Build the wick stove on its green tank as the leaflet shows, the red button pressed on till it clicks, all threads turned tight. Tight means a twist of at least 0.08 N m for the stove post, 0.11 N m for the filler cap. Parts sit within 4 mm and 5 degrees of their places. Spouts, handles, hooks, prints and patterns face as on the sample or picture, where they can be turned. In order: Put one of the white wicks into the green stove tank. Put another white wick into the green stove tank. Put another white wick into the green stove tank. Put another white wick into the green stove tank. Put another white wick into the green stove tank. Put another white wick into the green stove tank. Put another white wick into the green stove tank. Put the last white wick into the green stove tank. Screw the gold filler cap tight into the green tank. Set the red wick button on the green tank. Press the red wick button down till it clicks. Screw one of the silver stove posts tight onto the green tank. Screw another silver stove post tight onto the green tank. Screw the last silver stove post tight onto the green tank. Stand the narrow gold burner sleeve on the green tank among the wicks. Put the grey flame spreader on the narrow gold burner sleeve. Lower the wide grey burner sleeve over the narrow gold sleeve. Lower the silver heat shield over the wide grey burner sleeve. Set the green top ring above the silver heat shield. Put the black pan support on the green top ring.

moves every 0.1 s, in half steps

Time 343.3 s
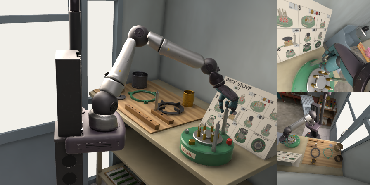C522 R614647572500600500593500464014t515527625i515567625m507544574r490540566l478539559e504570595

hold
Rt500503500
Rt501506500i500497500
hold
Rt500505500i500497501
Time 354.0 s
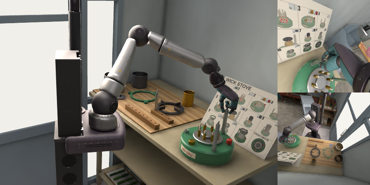C522 R614647572499600502593501464007t515531625i515562625m506544574r490540566l479539559e504570594

Rt500500499i501495500
Rt500499500i501495500
Rt501511497i502490497m500500499r500500499l500500499
Rt502524492i503481491m500500497r500500497l500500498
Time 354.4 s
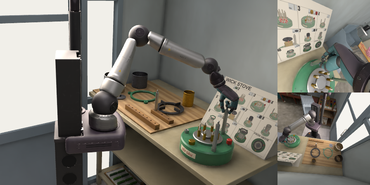C522 R614647572499600502593501464006t515531624i516559626m506544574r490540566l479539559e505570594

Rt503528489i504477489l500500497
Ri504477489m500500497r500500497
Rt504527489i505476489m500500497r500500497l501501497
Ri505475489m500500497r500500497
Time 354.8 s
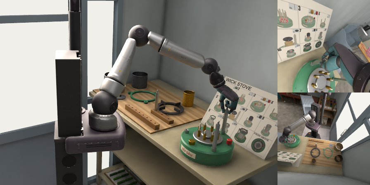C522 R614647572499600502593501464003t514533624i516559625m506544570r490540561l479540555e504570594

Rm500500497r500500497l501501498
Rt505529487i505473487m500500497r500500497l500500498
Rt505529488m500500497l500500498
Rm500500497r500501497l500500498
R498500498500502500500m500500497l500501498
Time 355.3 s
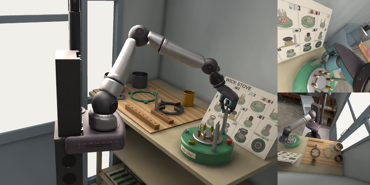C522 R614647572499600502593501464003t515533624i517559625m506544566r490540558l479540553e504570594

R498500498500516500500
R498500498500532502500m500501498r499501499
R498500498500544502500
R498500498500550502500
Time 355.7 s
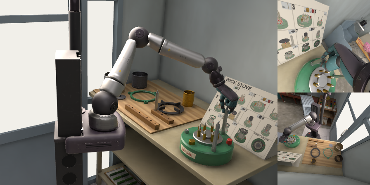C522 R614647572499600502588502452003t513534624i517559625m506545563r490542556l478541551e505573599

R498500498500552500500t507529488m500500499r500502499l500501500
R499500496500552500500
R499500496498544500500t510529488
R497500495498534502500
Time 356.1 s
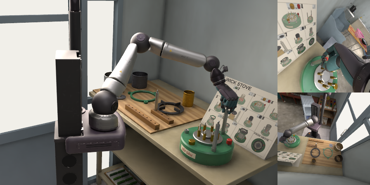C522 R614647572500600502572502430003t509534624i518559625m507545563r490543556l478542551e507581607

R497500495500524502500t513529487
R498500498502494500500t515530487
hold
hold
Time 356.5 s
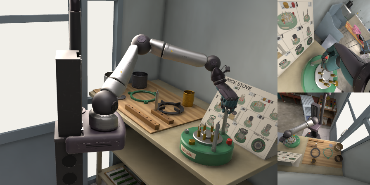C522 R614647572499600502569502428003t509534624i518559625m507545563r490543556l478542551e508582608

Rt516530487
hold
Rt510519494i501483493
R498500498t502503499i500497499
R498498498t500498500i500502500
Rt500497500i500504500
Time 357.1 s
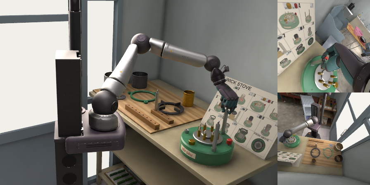C522 R614647572499600502571502429005t509532624i518560625m507545563r490543556l478542551e507581607

R496490497t502492500i500508500m500499502r500499501l500499501
R498476498t504492500i498509500m500499506r500499502l500500503
R498460500500498500500t505495500i498505500r500498506l500499504
R498444500500494500500m500500506r500499504l501498506
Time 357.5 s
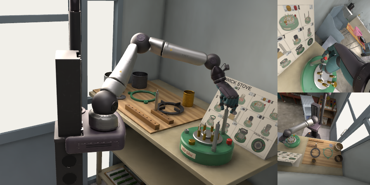C522 R614644572499600502571502429017t512524624i516569625m507544567r490542558l478542554e507581607

R491440506500484500500t502501500m500500506r500499506
R473446521498468500500r500499505l500499502
R455460540498450498500m500499503l500500502
R437478559498434498500m500500502r500500502
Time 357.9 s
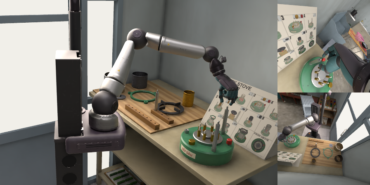C522 R611635575499600502580502440016t514525624i516569625m507544573r490540565l478540558e501574603

R425492569500422498500r500500501
R420504574500418500500i499500500
R418510575500416500500l501499501
R419514578500416498500
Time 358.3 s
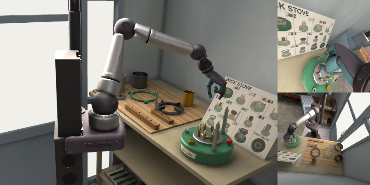C522 R600635587499600501598501479016t514525624i515569625m507544574r490540566l478540559e487561590

R419516578500416498500
R417516577500416498500
R417516577500416498500
R417516577500416498500
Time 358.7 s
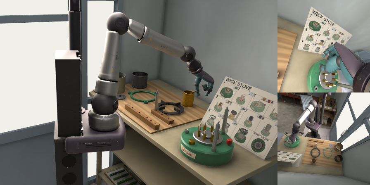C522 R589637598500600500598500519016t514525624i515569625m507544574r490540566l479539560e480554574

R417516577500416498500
R419516578500416498500
R417516577502414498500
R420516576502414498500e506500491
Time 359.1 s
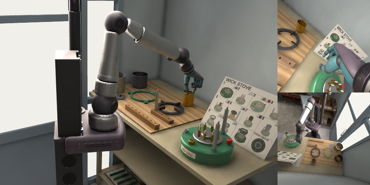C522 R574640612501600500576500565016t514525624i515569625m507544574r490540566l479539560e479552565

R418516575502414500500
R419518578502416500500
R419518578502416500500
R420518576502416500500
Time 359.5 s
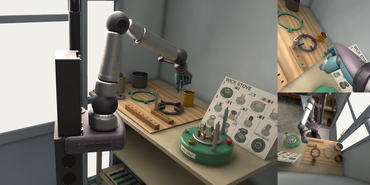C522 R562642625501600501539499592016t514525624i515569625m507544574r490540566l479539560e481553566

R420518576502416500500
R420518576504416501500
R420522576504416501500
R420526574504416501500
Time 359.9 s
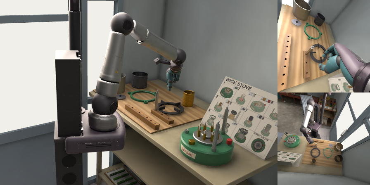C522 R551645636500600501500499600016t514525624i515569625m507544574r490540566l479539560e486554571

R425534571502418500500e538524556
R435544560502422500500e541528561
R450554547502434500500e539530561
R468562528502456502500
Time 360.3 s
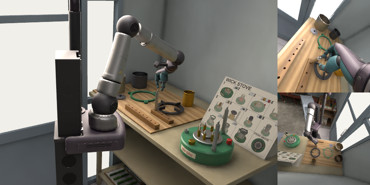C522 R539650647499600502456498590016t514525624i515569625m507544574r490540566l479539560e492558580

R484562511502476502500
R494554501
R498538498
R498522498
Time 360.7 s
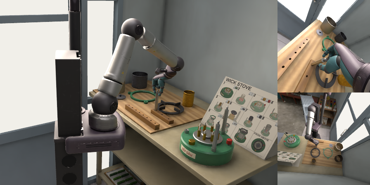C522 R537660650498600502443497582016t514525624i515569625m507544574r490540566l479539560e497562585

hold
hold
R498502498
hold
hold
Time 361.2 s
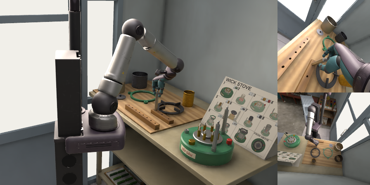C522 R537661650498600503443497582016t514525624i515569625m507544574r490540566l479539560e497562585

hold
Rt501504500i500495500
hold
Ri500495500
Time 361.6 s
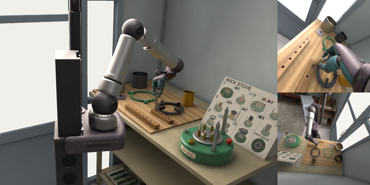C522 R537661650498600503443497582011t515528624i515565625m507544574r490540566l479539560e497562585

Rt500503500i500495500
Ri501495500
Rt500503501i501495500
Rt500503501i501495500
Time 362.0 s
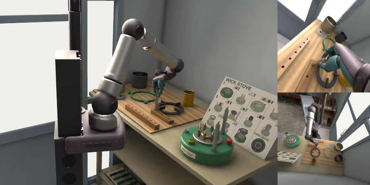C522 R537661650498600503443497582007t515530624i516560626m507544574r490540566l479539560e497562585

Rt500501500i500499500
Rt501506498i501493498m500500499l500500499
Rt501513495i502486494m500500497r500500497l500500498
Rt502520493i503480492l501500497
Ri503482492m500500497r500500497
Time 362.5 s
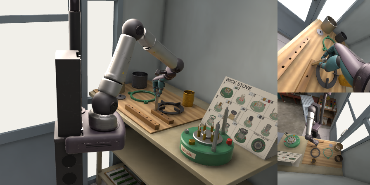C522 R537661650498600502443497582004t515532624i516558625m507544572r490540564l479539558e497562585

Ri503482493m500500497r500500497l501501497
Rm500500497r500500497
Rm500500497r500500497l500500498
Rm500500497r500500497l500500498
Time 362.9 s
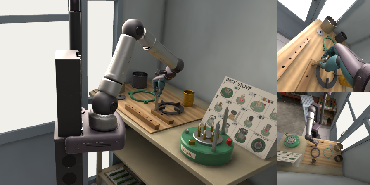C522 R537661650498600503443497582004t515532624i516557625m507544568r490540560l479539554e497562585

hold
Rm500500497r500501497l500501498
hold
R498488498m500500497l500501498
R498472498
R499454494m500501498r499501499l500501499
